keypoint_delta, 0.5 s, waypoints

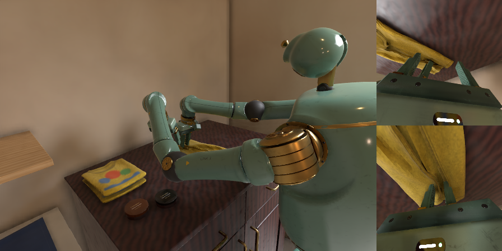R -46 454 972, -18 98 10, -70 -6 -71, 22. L -114 390 874, 14 93 34, -93 1 36, 88. Base. Camera 487, -2 35 94, 100 6 0

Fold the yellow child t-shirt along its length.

R506477507498499505502501501 L500500500 B500500500
